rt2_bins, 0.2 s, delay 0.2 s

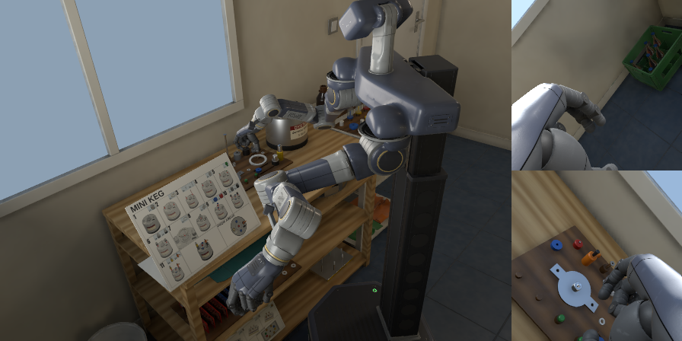R 443 -338 177, 0 0 -100, 85 -53 -1, 23, tips 16 19 107, 17 70 108, 6 43 75, -10 40 66, -21 39 60. L 445 502 257, 0 0 -100, -95 -33 0, 45, tips 15 -17 124, 24 -76 126, 7 -77 125, -10 -40 66, -21 -39 60. Base. Camera 406 1125 979, 1 -85 -52, -100 4 -8

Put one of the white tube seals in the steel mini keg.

0 128 110 109 128 128 100 210 128 129 129 128 128 128 128 128 128 128 128 128 128 128 128 128 128 128 128 128 128 137 128 128 128 128 128 128 128 128 128 128 128 128 128 128 128 128 128 128
